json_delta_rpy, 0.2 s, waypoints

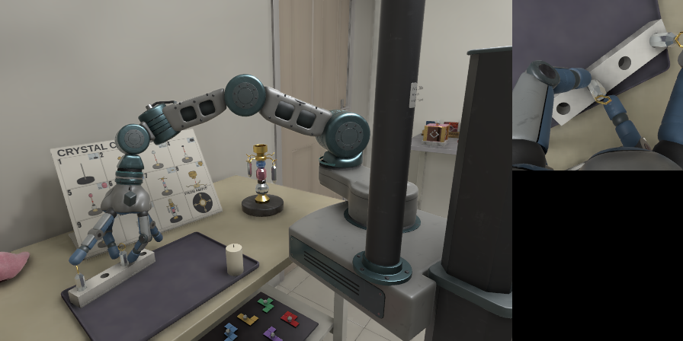R 373 492 58, -19 25 -95, 80 61 0, 28, tips 0 -23 158, 124 0 138, 0 23 157, -124 0 138. Base. Camera -323 558 421, 82 -51 -28, -54 -84 -4

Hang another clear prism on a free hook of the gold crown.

{"arm": {"position": {"x": -0.2, "y": 0.2, "z": 0.3}, "grip": 0.08, "thumb": {"thumb_x": 0.0, "thumb_y": 8.3, "thumb_z": 0.1}, "index": {"index_x": 0.0, "index_y": 0.0, "index_z": -1.0}, "middle": {"middle_x": 0.0, "middle_y": -7.7, "middle_z": 0.2}, "ring": {"ring_x": 0.2, "ring_y": 0.0, "ring_z": -0.1}}, "base": {"forward": 0.1, "left": 0.0, "turn_left": 0.0}}
